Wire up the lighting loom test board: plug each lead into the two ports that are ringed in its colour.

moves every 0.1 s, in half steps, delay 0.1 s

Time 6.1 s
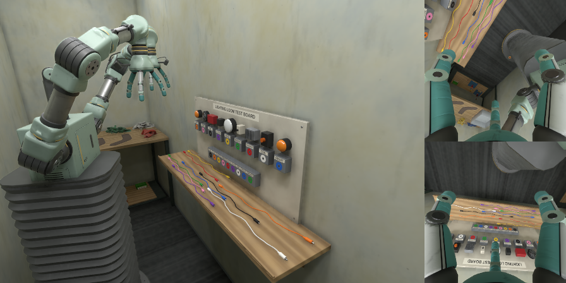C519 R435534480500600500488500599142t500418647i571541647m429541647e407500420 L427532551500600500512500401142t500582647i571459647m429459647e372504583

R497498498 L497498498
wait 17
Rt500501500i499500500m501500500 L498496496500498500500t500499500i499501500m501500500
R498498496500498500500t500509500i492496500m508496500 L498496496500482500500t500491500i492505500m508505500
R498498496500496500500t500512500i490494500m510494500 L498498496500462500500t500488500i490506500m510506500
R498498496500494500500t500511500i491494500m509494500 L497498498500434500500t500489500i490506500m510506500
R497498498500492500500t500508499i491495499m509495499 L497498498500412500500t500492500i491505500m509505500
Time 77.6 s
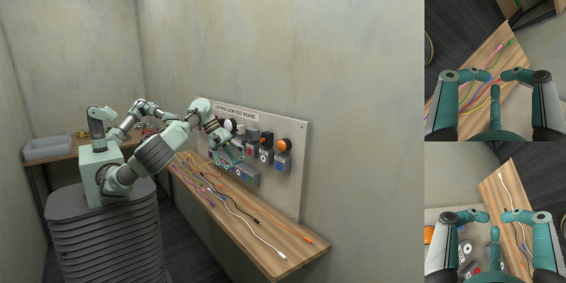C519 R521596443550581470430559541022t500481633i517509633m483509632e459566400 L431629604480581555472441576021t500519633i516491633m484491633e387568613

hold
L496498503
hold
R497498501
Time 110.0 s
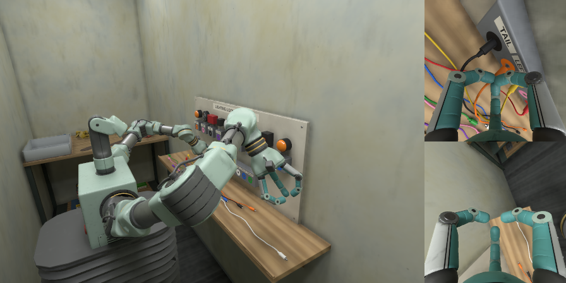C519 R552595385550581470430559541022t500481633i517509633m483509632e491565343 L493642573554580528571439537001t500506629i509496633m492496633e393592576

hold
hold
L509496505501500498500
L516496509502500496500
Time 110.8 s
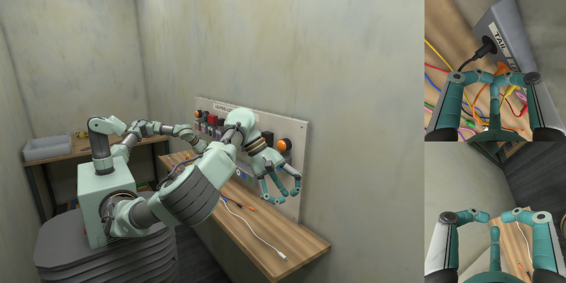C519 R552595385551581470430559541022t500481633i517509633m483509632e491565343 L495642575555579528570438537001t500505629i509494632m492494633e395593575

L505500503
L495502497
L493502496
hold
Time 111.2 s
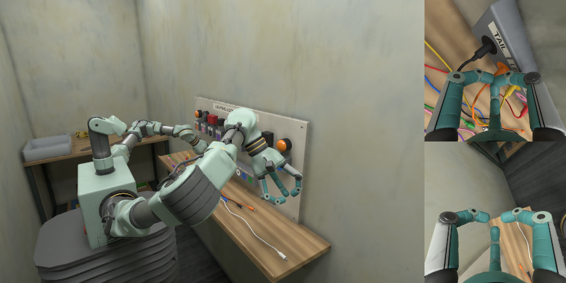C519 R553596385550581470430559541022t500481633i517509633m483509632e491565343 L495642574556578529569437536001t500506629i509496632m492495633e394593576

L496498498
hold
hold
hold
Lt500501500i492503494m507504494
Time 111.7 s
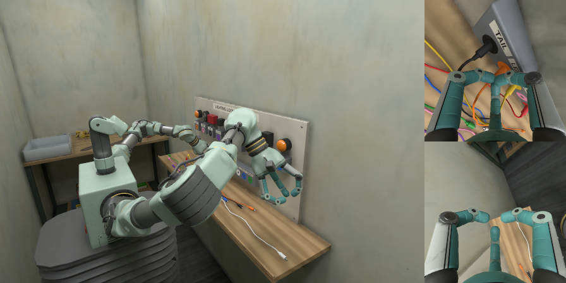C519 R552596385550581470430559541022t500481633i517509633m483509632e491565343 L495642574556578529569437536001t500506629i509496633m492496633e394593576

Lt500507502i501498497m499499497
Lt500512503i506495499m492495499
Lt500512504i508493500m491494500
Lt500511504m492494502
Lt500506502i504497501m496497501
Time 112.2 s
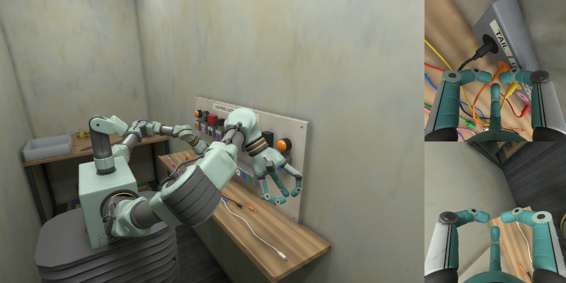C519 R552595385550581470430559541022t500481633i517509633m483509632e491565343 L494642574556578529569437536019t500517632i516491632m484491632e394593576

Li501500501
Lt500505502
L500496500m501500500
L498494499
L493490496
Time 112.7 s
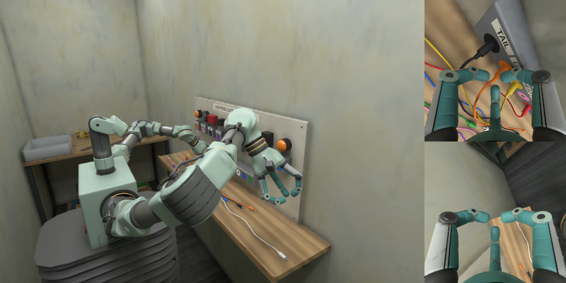C519 R552595385550581470430559541022t500481633i517509633m483509632e491565343 L494642574556578529569437536022t500518632i517491633m483490633e393593576

L486484492t500505503
L475476487t500504502
L468470480t500500501
L466462470500494500500t500497499
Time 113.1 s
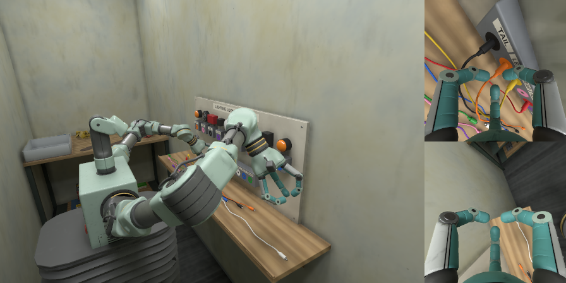C519 R553596385550581470430559541022t500481633i517509633m483509632e491565343 L491639572556578529569437536025t500523634i517491633m484490633e391592576

L471462461500488500500
L481468451500478500500e525458484
L494476444500470500500t500499499
L504484438499462502500t500499499
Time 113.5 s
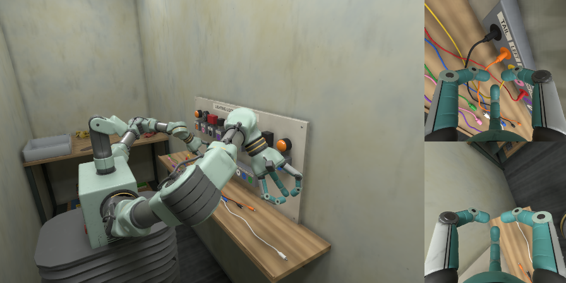C519 R552595385550581470430559541022t500481633i517509633m483509632e491565343 L487634564552578535564437544022t500520633i517491633m484490633e393585574

L511490435499458502500
L511494433499456502500
L511496433499458502500
L512496436500458500500
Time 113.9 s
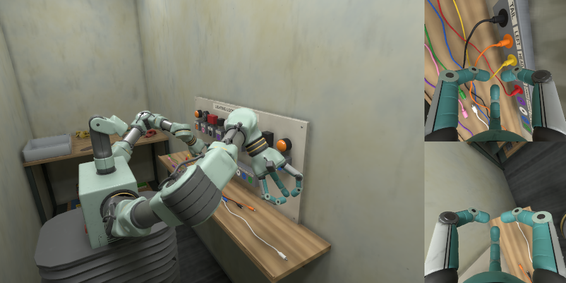C519 R553596385550581470430559541022t500481633i517509633m483509632e491565343 L489633553541578547551438559022t500519633i517491633m484490633e408577567

L512496436499458502500
L512498436499458502500
L512498436497458501500
L514498437498458499500
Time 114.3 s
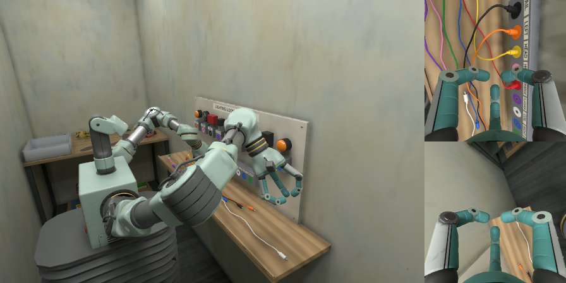C519 R552596385550581470430559541022t500481633i517509633m483509632e491565343 L491633542527579555535439571022t500519633i517491633m484490633e424572556

L514496437498456499500
L512498436499458502500
L512498436499458502500
L511498438497458501500
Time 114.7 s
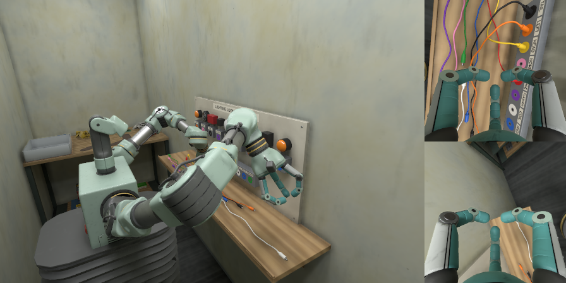C519 R553596385550581470430559541022t500481633i517509633m483509632e491565343 L494633531512579560515439578022t500519633i517491633m484490633e437569543

L512498440498458499500
L510504444498458499500
L510512448498458499500
L508526456498458499500
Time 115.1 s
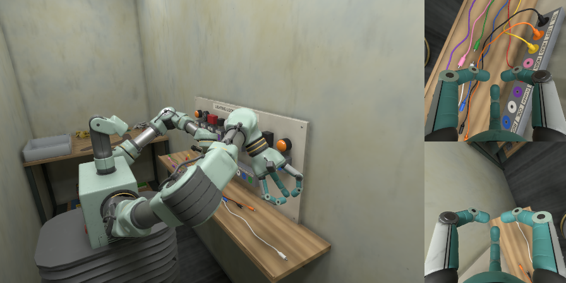C519 R552596385550581470430559541022t500481633i517509633m483509632e491565343 L496633520496580560494440580022t500519633i517491633m484490633e447570532

L507536467498458499500
L505548475500458500500
L503554481498460499500
L502558483498464499500
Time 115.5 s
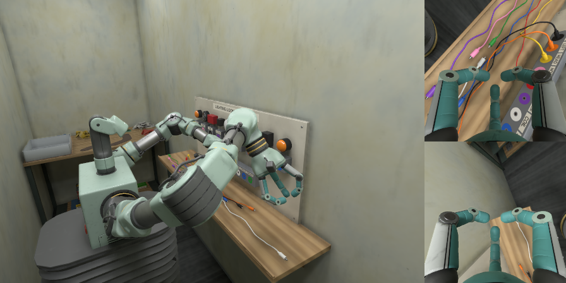C519 R553596385550581470430559541022t500481633i517509633m483509632e491565343 L497641515481580556474441576022t500519633i517491633m484490633e455577525

L501558485498468499500
L501552485500476500500
L502544488500482500500
L500530491
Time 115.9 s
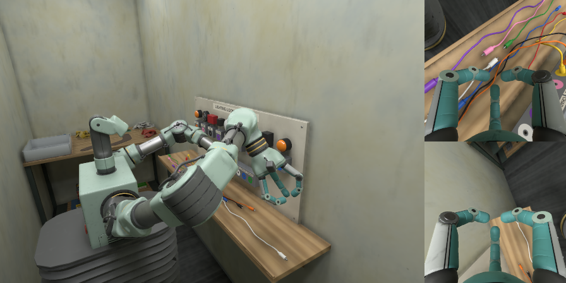C519 R553596385550581470430559541022t500481633i517509633m483509632e490565343 L497651512472581552461441571022t500519633i517491633m484490633e460585523

L498518495498496499500
L496508498498498499500
L497504501
hold
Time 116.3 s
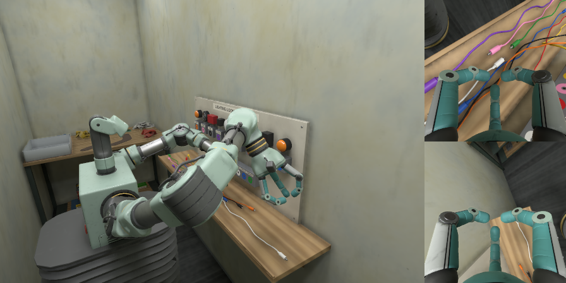C519 R552596385550581470430559541022t500481633i517509633m483509632e490565343 L497654511470581551459441570022t500519633i517491633m484490633e461588523

hold
hold
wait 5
L490504515491500495500
L482512529481502489500
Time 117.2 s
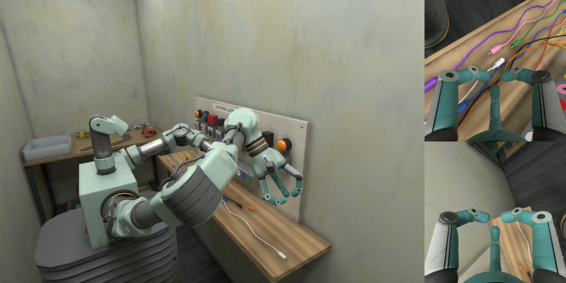C519 R553596385550581470430559541022t500481633i517509633m483509632e490565343 L497655511471582550459442571022t500519633i517491633m484490633e460588524

L473524545470502484500
L469528552468504480500
L470530547469502481500
L475530537476502485500
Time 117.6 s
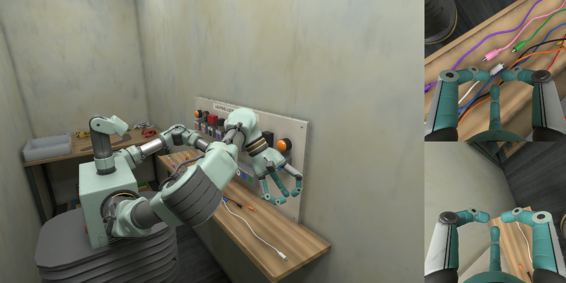C519 R552595385550581470430559541022t500481633i517509633m483509632e490565343 L493660519481592534455461580022t500519633i517491633m484490633e451595544

L484526521486502492500
L490520510
L487510499
L482504495
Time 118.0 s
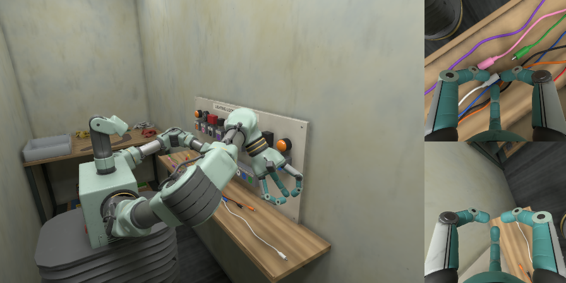C519 R553596385550581470430559541022t500481633i517509633m483509632e490565342 L491664522485595529455467583022t500519633i517491633m484490633e446599550

L479500493
L481500494
L488498493507500504500i500499500
L498496492514500508500
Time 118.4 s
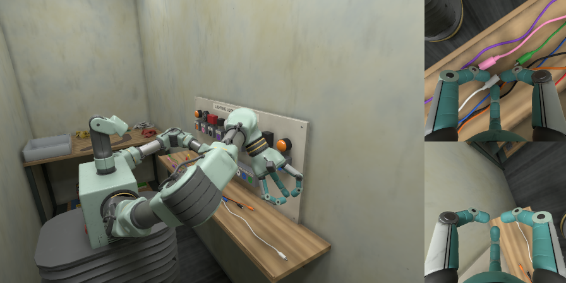C519 R552596385550581470430559541022t500481633i517509633m483509632e490565343 L488664520484594529455467583022t500519633i516491633m484490633e446599550

L507494488525500513500
L510494485532500517500
L510496485533500518500
L509500487528498515500
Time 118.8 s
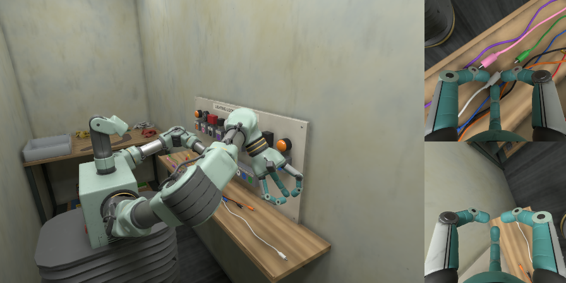C519 R553596385550581470430559541022t500481633i517509633m483509632e490565343 L490664518475586545459449575022t500519633i516490633m484490633e454595539

L505506491518500510500
L502510496
L498510499
L497506501500500500500
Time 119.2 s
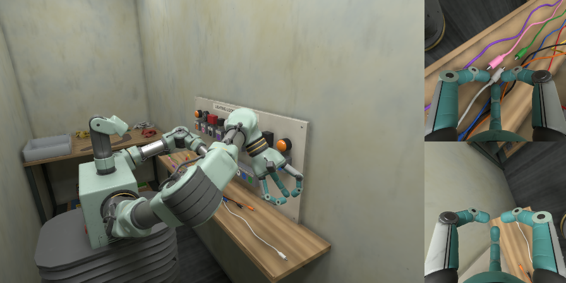C519 R552596385550581470430559541022t500481633i517509633m483509632e490565343 L491664517472581551461441571021t500519633i516491632m484492632e458594532

Lm499498501
Lm499497501
hold
Lt500496500i497501500m503499501
Lt500495500i496501500m504500501
L496506503t500495500
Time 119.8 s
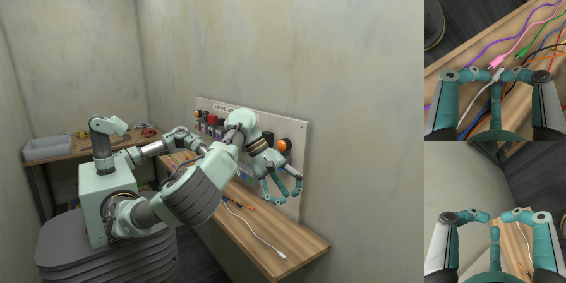C519 R552596385550581470430559541022t500481633i517509633m483509632e491565343 L491665517472581551461442571017t500516633i515492632m485493632e458595532

Lt500496500i496502500m504501500
Lt500496500i496501500m505501500
Lt500501500i496501500
Li496502500m504501500
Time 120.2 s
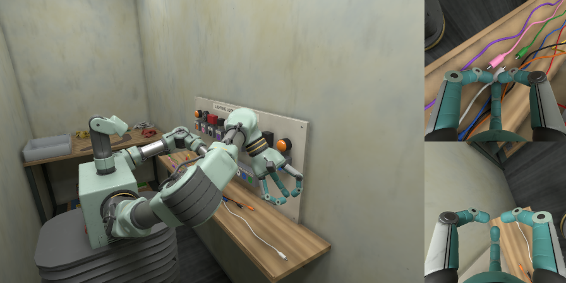C519 R552596385550581470430559541022t500481633i517509633m483509632e491565343 L491665517472581551461441571009t500513632i511494632m489495632e458595532

Lt500499499i498501499m502499499
Lt500496498i496502497m505501497
Li496501496
Li496501497
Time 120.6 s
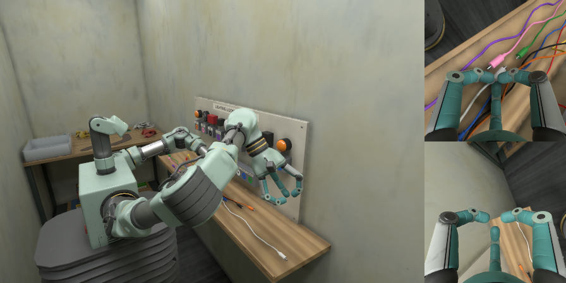C519 R552596385550581470430559541022t500481633i517509633m483509632e491565343 L491665517472581552461441571007t500512631i510495632m489496632e458595532

hold
Lt500498500
L495506502t500498500i495502497m506501497
hold
Lt500497500i494503496m507502496
L495508502t500497499i493503495m508502495
hold
Lt500496499i491504494m509503494
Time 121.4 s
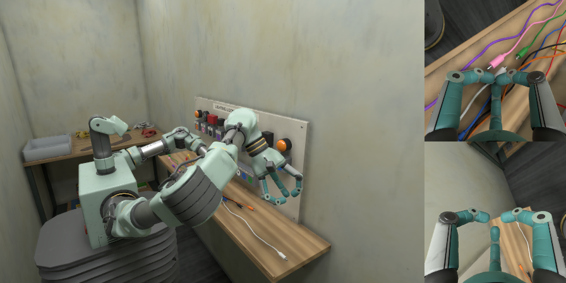C519 R552596385550581470430559541022t500481633i517509633m483509632e491565343 L491665517472581552461441571005t500509628i510496631m490497632e458595532

L495504502m510503494
L494496503t500497500i490503493m511503493
L494480503
L494462503i490504494
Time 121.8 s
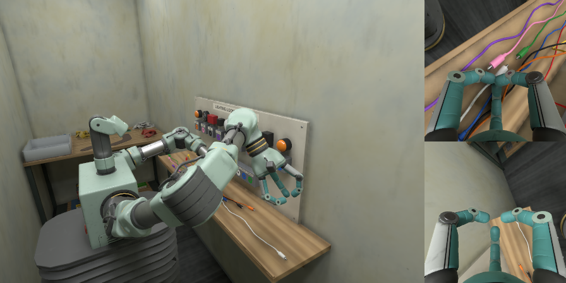C519 R553596385550581470430559541022t500481633i517509633m483509632e491565343 L491664517472581551461441571002t500507628i509496631m490497631e458594532

L497450501t500497499m511503493
L498452499
L498468499
hold
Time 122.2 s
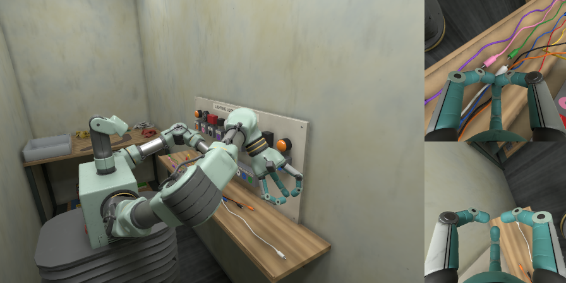C519 R552596385550581470430559541022t500481633i517509633m483509632e490565343 L491657517472581551461441571001t500507629i509496632m490497632e457588532

hold
hold
hold
L497492501500504500500
L497488501500508500500
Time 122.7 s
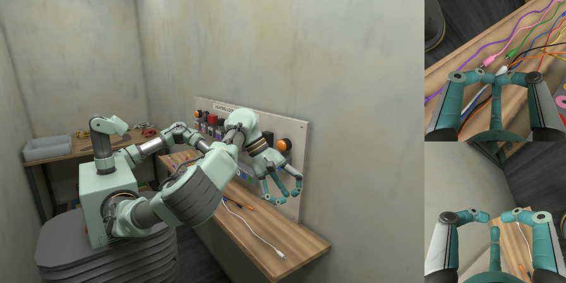C519 R553596385550581470430559541022t500481633i517509633m483509632e490565343 L491656517472581552461441571001t500507629i509496632m490497632e456588532

L497478501501516498500
L498472499503524499500
L498462499503532499500
L498456499504538502500
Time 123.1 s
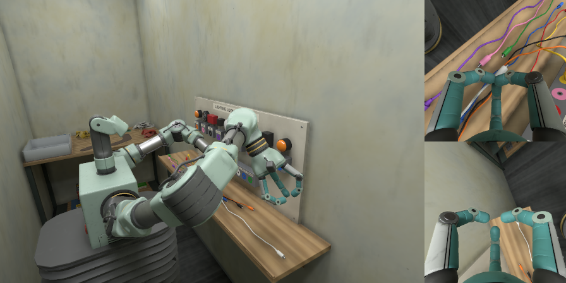C519 R553596385550581470430559541022t500481633i517509633m483509632e490565343 L491652517479580556471440575001t500507629i509496632m490497632e455584531

L498452499504540502500
L498452499504542502500
L498452499503542499500
L498452499503544499500
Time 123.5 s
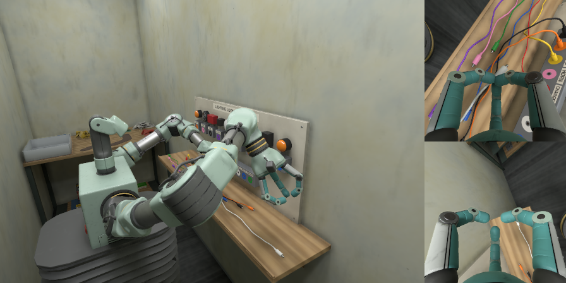C519 R553596385550581470430559541022t500481633i517509633m483509632e490565343 L492644517493579561491439578001t500507629i509496632m490497632e451576531

L498450499503544499500
L501452498503544499500
L504458497503542499500
L509466496503542499500
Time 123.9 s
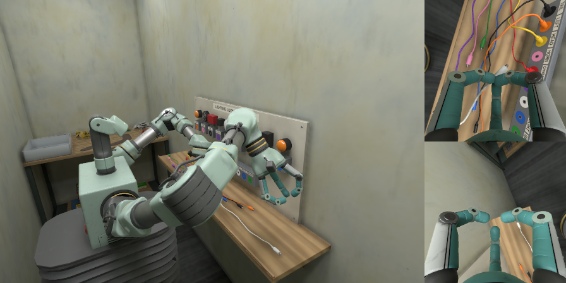C519 R552596385550581470430559541022t500481633i517509633m483509632e490565343 L493636517510578562512437577001t500507629i509496632m490497632e445569533

L519474494503540499500
L526482494503540499500
L532490492503540499500
L534496491503542499500
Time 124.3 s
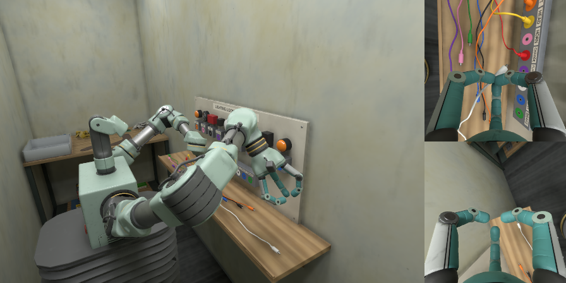C519 R553596385550581470430559541022t500481633i517509633m483509632e491565343 L498633515526577559531436570001t500507629i509496632m490497632e442567535

L537502491504542497500
L534508491504542497500
L532514492502542496500
L530518496501542498500
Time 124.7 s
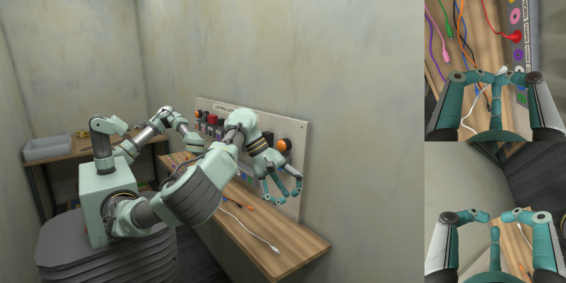C519 R553596385550581470430559541022t500481633i517509633m483509632e491565343 L505634513541575552547434559001t500507629i509496632m490497632e442569538

L529520502502542496500
L528522506502540496500
L531520515502538496500
L533516518501534498500
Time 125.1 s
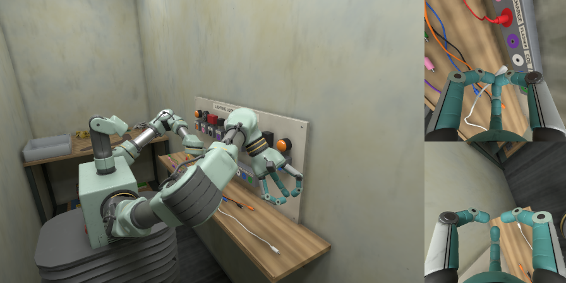C519 R552596385550581470430559541022t500481633i517509633m483509632e491565343 L511638514554574540559433545001t500507629i509496632m490497632e440575545

L531512522501528498500
L528508520501520498500
L520504513501512498500
L511502508501508498500
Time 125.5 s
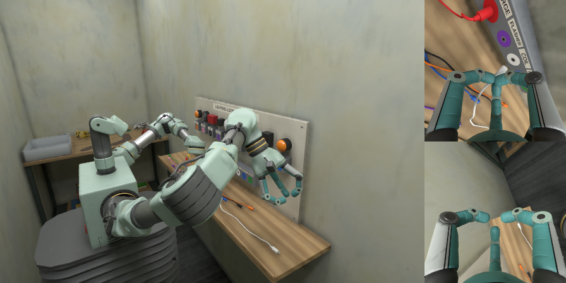C519 R553596385550581470430559541022t500481633i517509633m483509632e490565343 L517640517559573533564432535001t500507629i509496632m490497632e438580550

L504500505
L503498504
L501498503
hold
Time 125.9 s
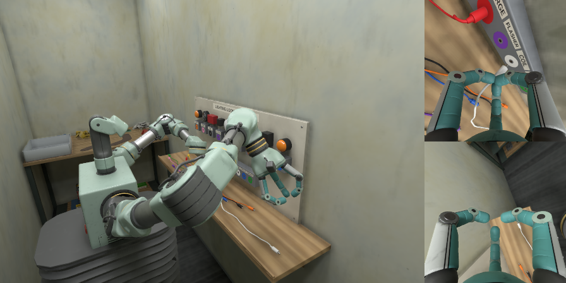C519 R552596385550581470430559541022t500481633i517509633m483509632e490565342 L518641518560573532565432534001t500507629i509496632m490497632e438581550

hold
hold
L508496507
L518496510500502500500
L520500509
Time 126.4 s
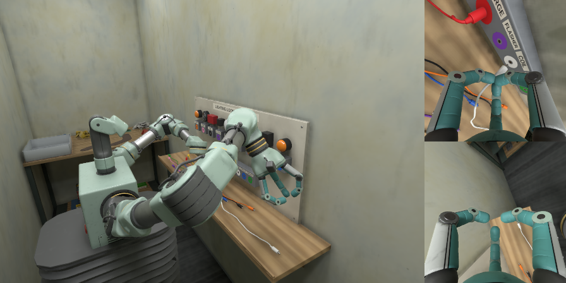C519 R552596385550581470430559541022t500481633i517509633m483509632e490565343 L520640518560573532565432534001t500507629i509496632m490497632e438581550

L517506502
L510510499
L508510498
L506504501
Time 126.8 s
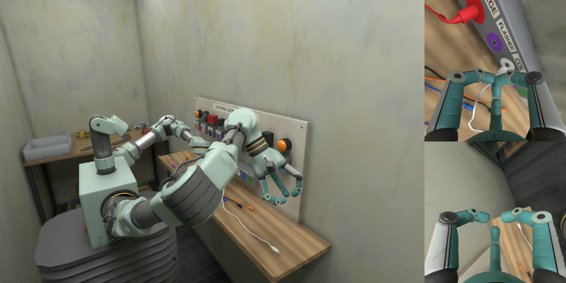C519 R553596385550581470430559541022t500481633i517509633m483509632e491565343 L523642519560573532565432534001t500507629i509496632m490497632e440582550

L505500503
L503494506
L504492509
hold
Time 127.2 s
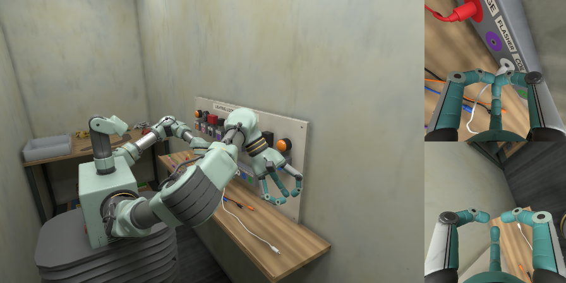C519 R552596385550581470430559541022t500481633i517509633m483509632e491565343 L524642519560573532565432533001t500506629i509496632m491497632e440583550

hold
hold
hold
hold
hold
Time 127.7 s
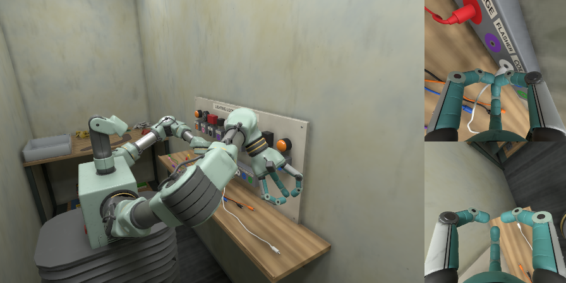C519 R552596385550581470430559541022t500481633i517509633m483509632e491565343 L524642519560573531565432533001t500506629i509496632m491496632e440583550

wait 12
Lt500497499i490506492m511505492
hold
hold
L508496507
L513494509
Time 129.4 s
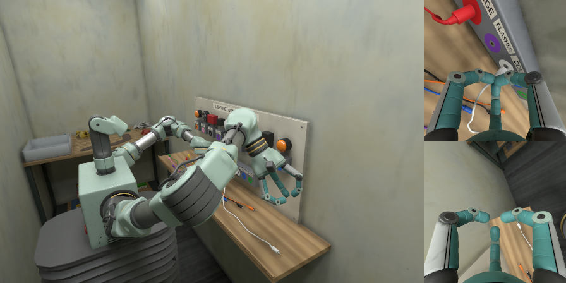C519 R552596385550581470430559541022t500481633i517509633m483509632e491565343 L524642519560573531565432533001t500506629i509495632m491496632e440583550

L520494513i489506492
L523492517
L523494517
hold
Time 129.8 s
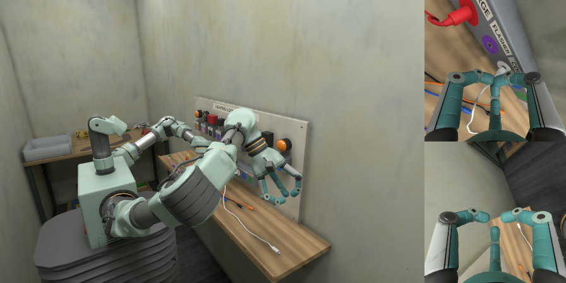C519 R552595385551581470430559541022t500481633i517509633m483509632e491565343 L526641520560574531565432534001t500505628i509494632m491495632e441584549

L504500505
L494502499
L492502498
hold
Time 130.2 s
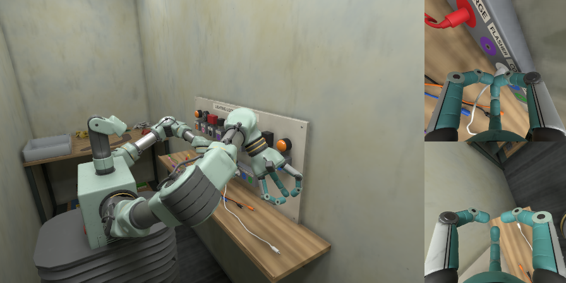C519 R553596385550581470430559541022t500481633i517509633m483509632e491565343 L526642520560573532565432534001t500506629i508495632m491495632e441584550

Lt500497499m512506492
L495496502
hold
R496498503
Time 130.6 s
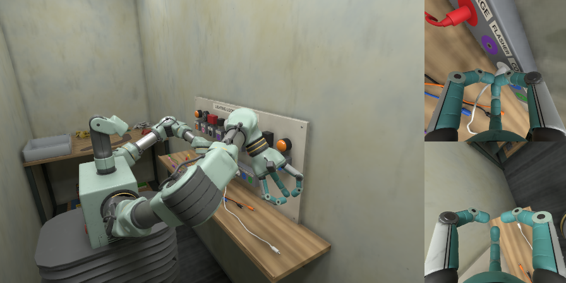C519 R553596385550581470430559541022t500481633i517509633m483509632e491565343 L525642520561573532565432533001t500506629i508496633m491496633e441584550

R493502508500502500500 Lt500500499i494503494m507503494
R488508518500506500500 Lt500507502i502498498m499498498
R479520534500510500500 L496498500t500512503i507495500m493495499
R472532551500514500500 L494496499t500512504i508494501m492493501
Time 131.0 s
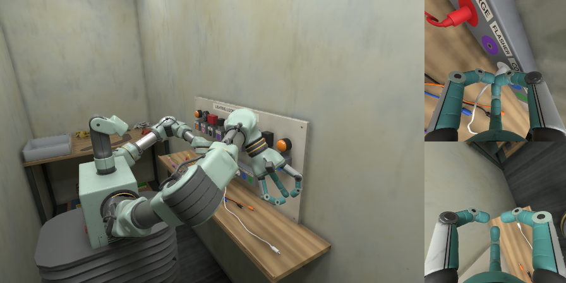C519 R552597387550581469431559543022t500481633i517509633m483509632e492565344 L525642520560573532565432533004t500509630i509496631m490496632e440584550

R463544568500520500500 L489494496t500510503i507495502m493494501
R455554582500524500500 L483488493t500503501i504498501m497497501
R450558591500528500500 L474480488m499500500
R448560595500528500500 L467470486498498499500
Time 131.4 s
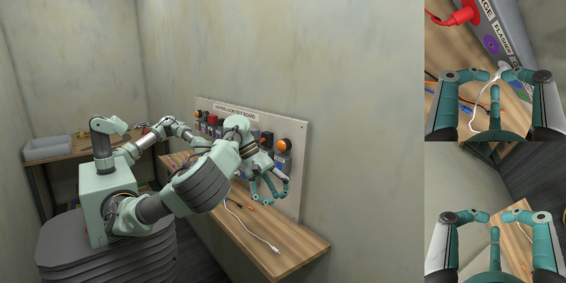C519 R545605399546581463437559551022t500481633i517509633m483509632e498563356 L523641519560573532565432534023t500520633i517490633m483490633e440582550

R448560595500528500500 L456458492497496501500
R448562595500528500500 L447450501499490502500
R450562591500528500500e540512611 L439444519499484502500
R455562587502526501500e537520607 L431442535499478502500
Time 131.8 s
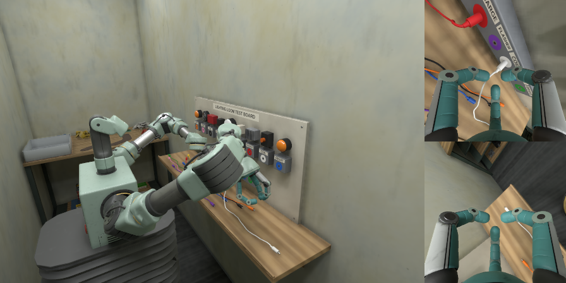C519 R536617415539581455447559561022t500481633i517509633m483509632e506564375 L516634518559574533564432536023t500519633i517490633m483491633e435576550

R461558572502520501500 L425442557498472504500i499500500
R467552560502516501500 L421442569498470504500
R476538539 L418448574498466504500
R484526525501506498500 L417452577498466504500
